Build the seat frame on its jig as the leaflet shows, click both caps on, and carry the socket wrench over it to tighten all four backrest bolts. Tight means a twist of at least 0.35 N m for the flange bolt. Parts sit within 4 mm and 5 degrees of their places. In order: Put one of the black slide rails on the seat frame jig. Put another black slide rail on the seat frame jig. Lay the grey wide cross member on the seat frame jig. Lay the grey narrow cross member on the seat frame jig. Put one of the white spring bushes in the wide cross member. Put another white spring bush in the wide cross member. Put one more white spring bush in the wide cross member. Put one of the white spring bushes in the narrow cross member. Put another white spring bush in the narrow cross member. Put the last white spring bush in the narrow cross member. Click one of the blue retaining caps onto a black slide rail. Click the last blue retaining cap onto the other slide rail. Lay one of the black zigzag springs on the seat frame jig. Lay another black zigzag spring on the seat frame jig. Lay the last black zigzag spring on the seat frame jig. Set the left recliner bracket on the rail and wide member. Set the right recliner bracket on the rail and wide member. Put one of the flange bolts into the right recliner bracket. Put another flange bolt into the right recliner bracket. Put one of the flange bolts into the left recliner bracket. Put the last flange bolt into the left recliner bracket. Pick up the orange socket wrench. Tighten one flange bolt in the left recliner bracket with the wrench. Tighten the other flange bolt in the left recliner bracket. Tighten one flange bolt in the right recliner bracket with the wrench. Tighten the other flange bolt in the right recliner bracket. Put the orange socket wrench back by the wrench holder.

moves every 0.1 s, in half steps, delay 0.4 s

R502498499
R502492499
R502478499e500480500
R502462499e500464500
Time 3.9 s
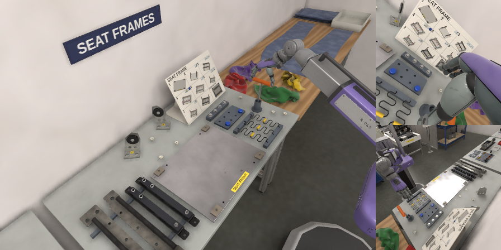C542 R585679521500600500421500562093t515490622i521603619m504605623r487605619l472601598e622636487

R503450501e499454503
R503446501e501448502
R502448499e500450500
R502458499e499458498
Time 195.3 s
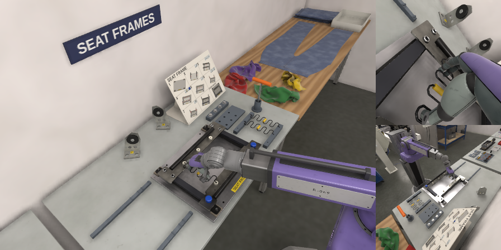C542 R502733421513598512422503562082t515501622i521597619m504598623r492531578l482532570e542678390

Rt500498500i500499500m501500500
Rt500497500
hold
Rt500497500m499501500
Rt500498500i500499501
Rt500499500m498503499
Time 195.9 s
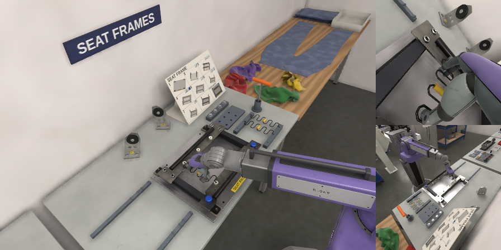C542 R502733421513598512422503562082t515501622i521597619m504599623r492531578l482532570e542678390

hold
hold
hold
Rt500501500i500503499m502499500
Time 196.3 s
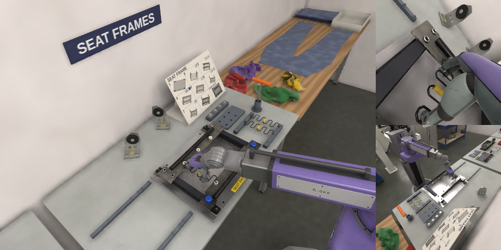C542 R502733421513598512422503562082t515500622i521597619m504598623r492531578l482532570e542678390

Rm502499501
hold
Rt501501500i500500501
Ri500499501m499500500
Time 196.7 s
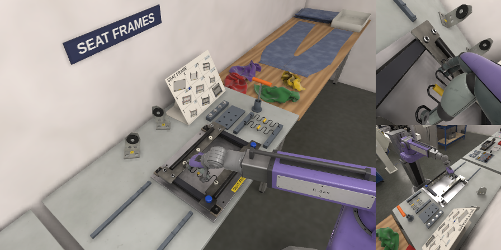C542 R502733421513598512422503562082t515500622i521597620m503598622r492531578l482532570e542678390

Ri500499500
Ri500501499
hold
Ri500501500
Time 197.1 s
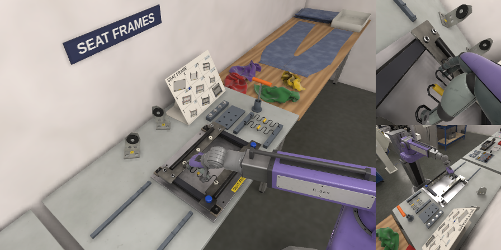C542 R502733421513598512422503562083t515501622i521600620m505597623r492531578l482532570e542678390

Ri500499501
hold
Ri500501500
Rt500499500
hold
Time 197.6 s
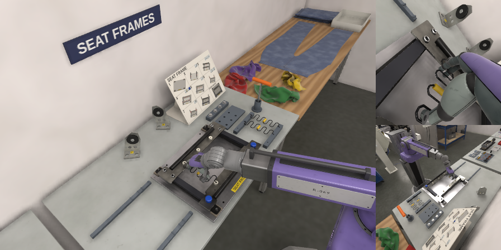C542 R502733421513598512422503562083t515501622i521600619m504597623r492531578l482532570e542678390

R500496500498498496500
R500492500495498496500
R501490502495500496500
R503490501495500496500
R503494501498500496500t500501501
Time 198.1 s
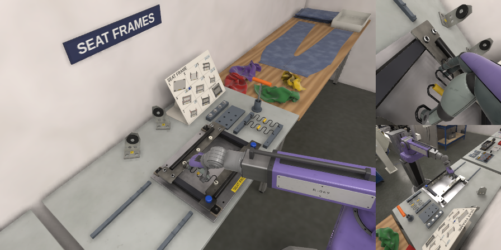C542 R502733421513598512422503562083t515501622i521601619m504597623r492531578l482532570e542678390

hold
Rt500501500
hold
R500494500t500500499
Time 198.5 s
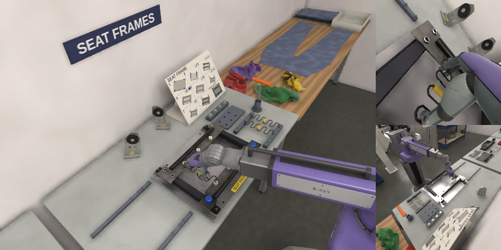C542 R502732421516598509421508561084t515500622i521601619m504597623r492531578l482532570e540676392

R500482500t500501500
R504470498i500501500
R508472486504502498500t499500500
R513482474507502496500t500499500i500499500
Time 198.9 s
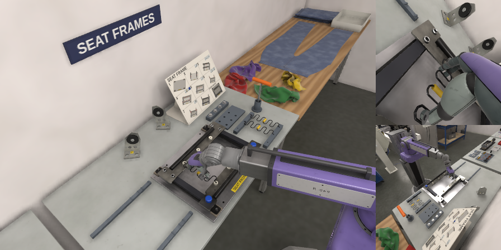C542 R502732421517598509422508561084t515500622i521601619m504597623r492531578l482532570e540676392

R512494473509502495500
R513502477506502494500
R507506487i500499501
R504506495
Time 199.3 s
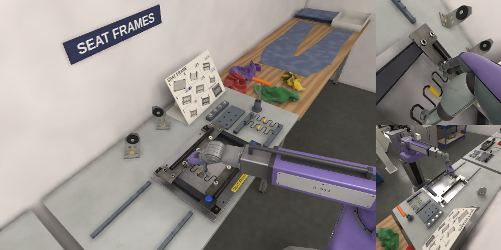C542 R502728420518598509422508562084t515501622i521602619m504597623r492531578l482532570e540673390

R503504501
Ri500499501
hold
hold
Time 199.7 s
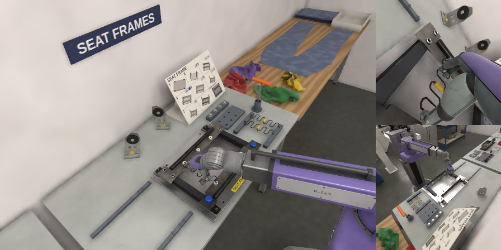C542 R504727415521597513423508563083t515500622i521600620m504597623r492531578l482532570e541673385

R503492501
R503484501500498500500
hold
hold
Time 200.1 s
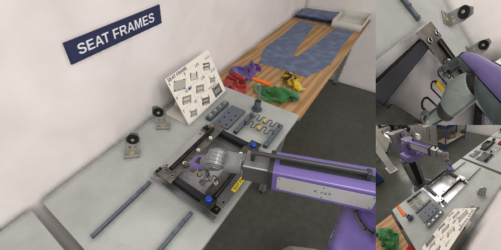C542 R504728415521597513423508563083t515500622i521599620m504597623r492531578l482532570e541673385

hold
R509476509
R520456519
R542454543501500502500
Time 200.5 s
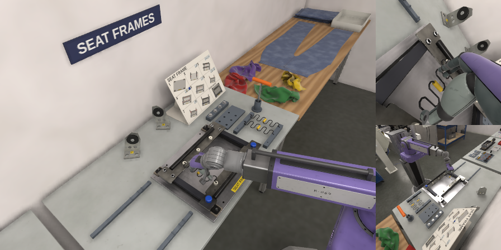C542 R504727415521597514422508562083t515500622i521599621m504597623r492531578l482532570e541672385

R564466567499500503500
R582480587499502503500
R589490595499502503500
R592496596500500504500
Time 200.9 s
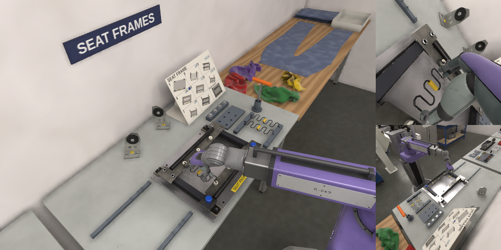C542 R506722417521597513422508562083t515500622i521599621m504597623r492531578l482532570e542668386

R592498596500500504500
R592502596
R592504597499502503500
R592508596
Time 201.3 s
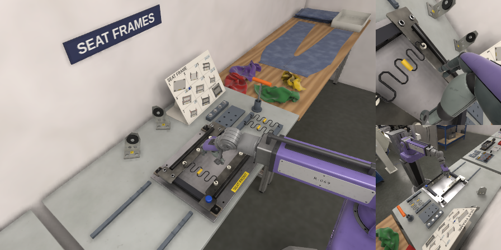C542 R518718430519597513423507563083t515500622i521599621m504597623r492531578l482532570e556665398

R591512594499500503500
R591516594500500504500
R588518593
R588522593501502502500
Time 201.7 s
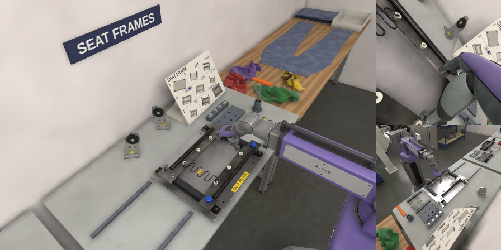C542 R539718452516598512422505563083t515500622i521599621m504597623r492531578l482532570e572665414

R588526593499502503500
R587534591
R586538590499500503500
R578542580
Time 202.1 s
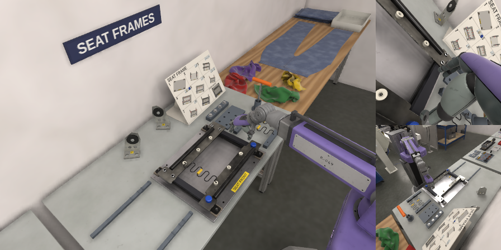C542 R557722471513599511422503563083t515500622i521599621m504597623r492531578l482532570e588668430

R568542570501500502500
R553536555501500502500
R538528541
R521516522
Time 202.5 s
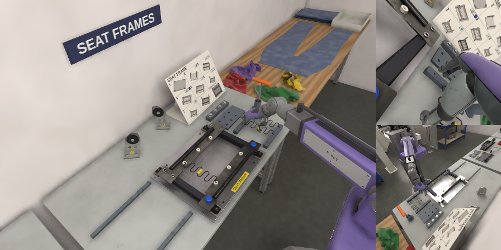C542 R574728490511599510422502563083t515500622i521599621m504597623r492531578l482532570e602674448

R508504507
hold
hold
hold
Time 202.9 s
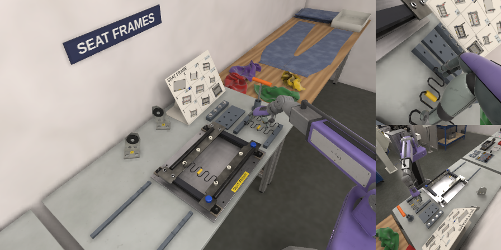C542 R586736502509599509422501563083t515500622i521599621m504597623r492531578l482532570e611681459

hold
hold
R498498496
hold
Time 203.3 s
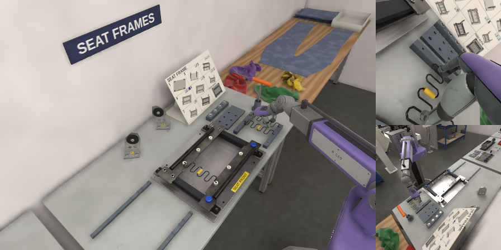C542 R587737503510599510422501563083t515500622i521599621m504597623r492531578l482532570e612682460

hold
hold
R503516501
R503530501499502503500
R503532501
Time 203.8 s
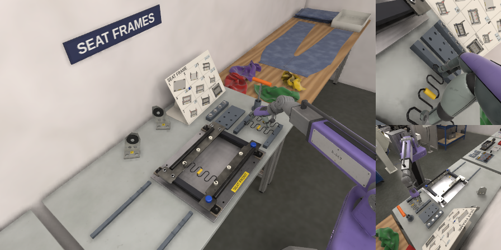C542 R586737503510599510422501563083t515500622i521599621m504597623r492531578l482532570e612682460

R500522500500500500500
R499516498
R499514498
Rt500501500
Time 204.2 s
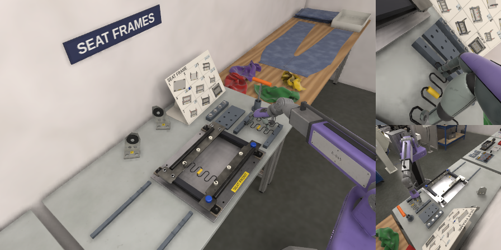C542 R587740503509599510423501563083t515500622i521599621m504597623r492531578l482532570e612684460

hold
R502500499t500502500
hold
hold
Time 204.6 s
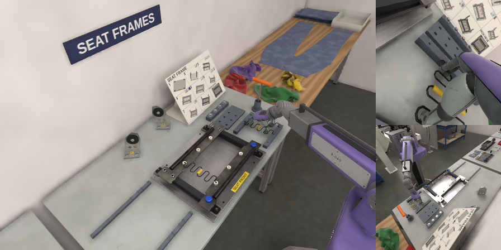C542 R586744503509599510423501563083t515500622i521599621m504597623r492531578l482532570e612688460

Ri500501500
Ri500498501m500498500
hold
hold
Ri500498501m500498500
Rt501502500
Rm500497500
Ri500498500
hold
Ri501499500m501497500
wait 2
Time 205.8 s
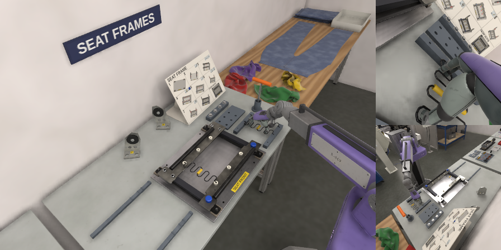C542 R587745503509599510423501563081t516500622i521598621m504596623r492531578l482532570e612688460

R500490500t500501500i499499500m499500500
R500484500t499502500m498499500
R499486498i498499500
R501494497m499498500
Rm500497500
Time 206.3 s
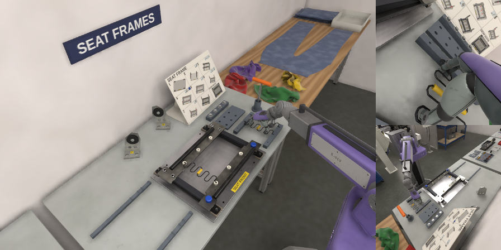C542 R587745503509599510423501563081t516500622i522597621m505595623r492531578l482532570e612688460

Ri501499500m502497500
hold
R500490500
R500478500
R498466496
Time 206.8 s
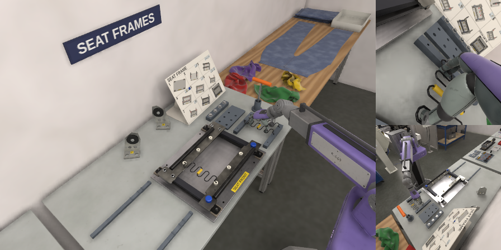C542 R587743503509599510422501563081t515500622i520597620m503596623r492531578l482532570e612687460

R496456493
R480452481
R461452462
R443458447
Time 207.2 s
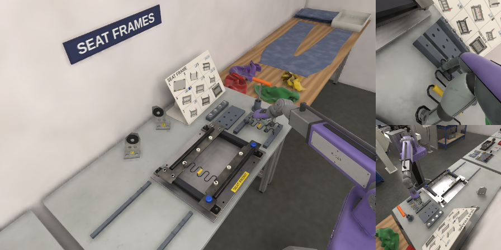C542 R586741503509599510423501563081t515500622i521597620m505596623r492531578l482532570e612685460

R435464440
R432468439
R431470437
R433474436
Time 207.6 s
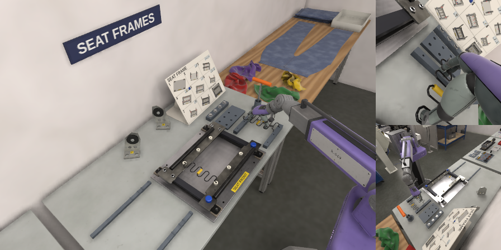C542 R582732499509599510423501563081t515500622i521597620m505596623r492531578l482532570e609678456

R433476436
R430478436
R430480436
R429482434
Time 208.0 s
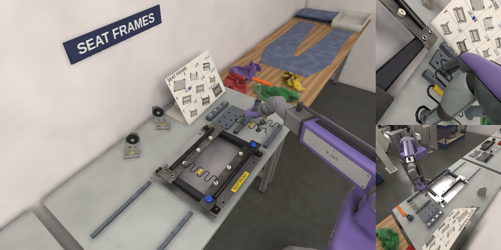C542 R569725487510599510423501563081t515500622i521597620m505596623r492531578l482532570e598672445

R429484434
R430490436
R430494436
R430500436
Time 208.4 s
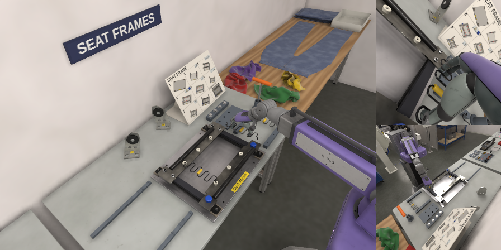C542 R555721474510599510423501563081t515500622i521597620m505596623r492531578l482532570e587668433

R430504436
R430512436
R433518436
R441522443
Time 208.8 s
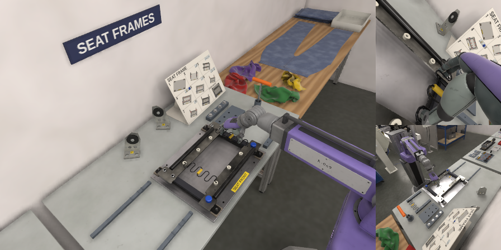C542 R540719461510599510423501563081t515500622i521597620m505596623r492531578l482532570e575667422

R452522454
R467518468498500501500
hold
hold
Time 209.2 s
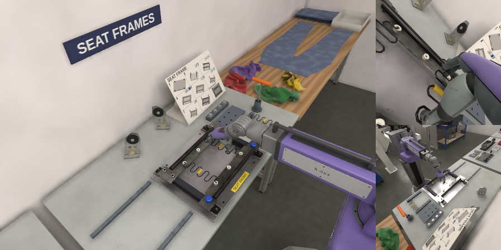C542 R527721449510599510423501563081t515500622i521597620m505596623r492531578l482532570e563669412

hold
hold
hold
R503498501
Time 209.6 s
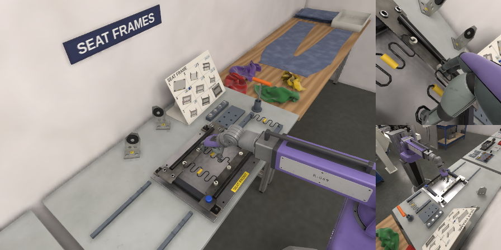C542 R518725441510599510423502563081t515500622i521597620m505596623r492531578l482532570e557672407

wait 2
R505506502505502497500
R505512502508502493500
R502516499508500493500
R500514500
R502512499502500499500
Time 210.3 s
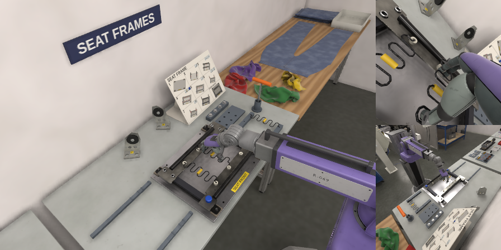C542 R518725441509599509423502563081t515500622i521597620m505596623r492531578l482532570e557672407

R503510501
hold
hold
hold
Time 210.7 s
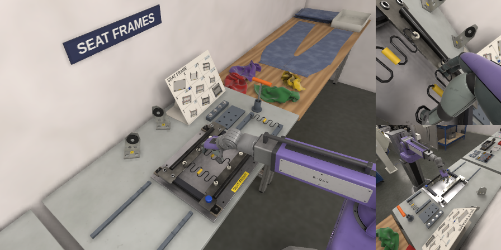C542 R519729441513598514423502564081t515500622i521597620m505596623r492531578l482532570e556675405

R502504499
R502510499502500499500
R500514500
R500512500
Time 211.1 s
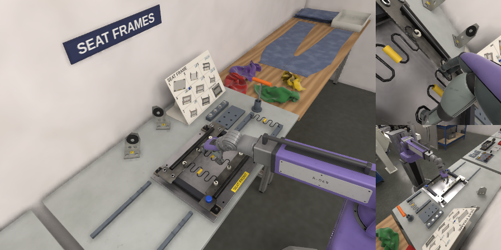C542 R519730441513598514423501564081t515500622i521597620m505596623r492531578l482532570e556676405

hold
hold
R503498501
hold
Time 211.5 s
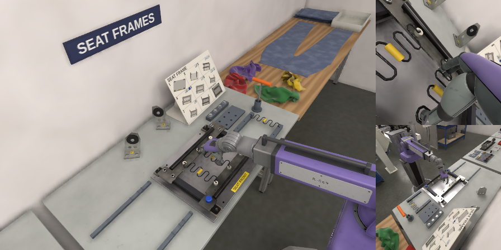C542 R519732441514598515423501564081t515500622i521597620m505596623r492531578l482532570e556678405

hold
Rt499497500i500503499m500503500
hold
Rt499497500m500504499
Rt499497500i500500501m500502500
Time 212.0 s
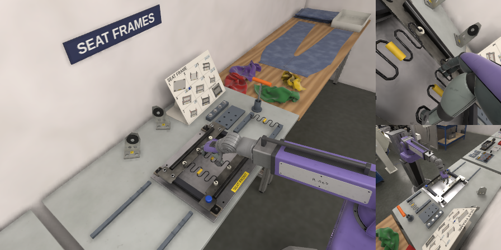C542 R519733441514598515423501564081t515500622i521597620m505595623r492531578l482532570e556678405

Rt499498500i500499500m500501500
Rm500500501
Rt500499500i500501500
Rt500501500i500501500
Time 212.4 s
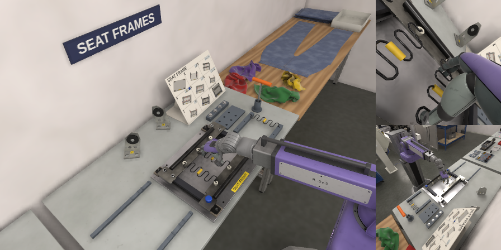C542 R519733441514598515423501564084t515499622i521599620m505598623r492531578l482532570e556678405

Rt500502500
Ri500501500
Rt500502500
hold
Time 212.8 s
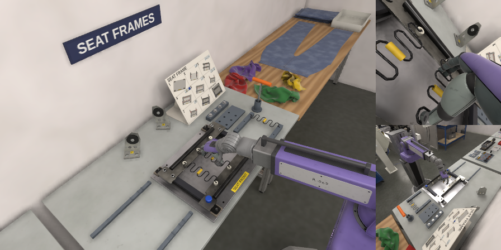C542 R519733441514598515423501564084t515499622i521598620m505598623r492531578l482532570e556678405

Rt501502500i500501500
R500496500499500498500t501501500
R500494500498500496500i500501500
R500490500495500496500i500501500
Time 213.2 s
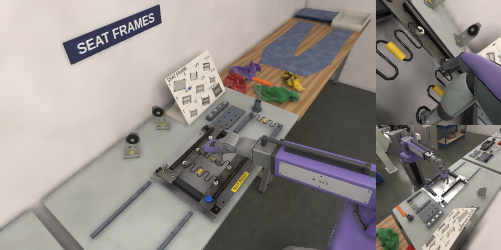C542 R519733441514598515423501564084t515500622i521600620m505598623r492531578l482532570e556678405

R501488502495500496500t500499500
R501490502i500501500
R503494501499500498500t499498500
hold
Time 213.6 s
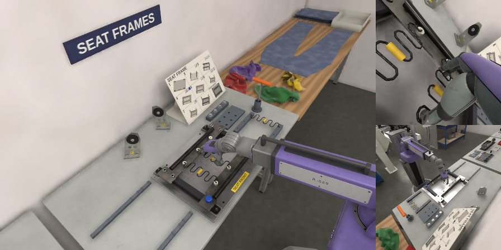C542 R518733441515598514423503564084t516500622i521600620m505598623r492531578l482532570e555678405

Rt499498500
hold
hold
hold
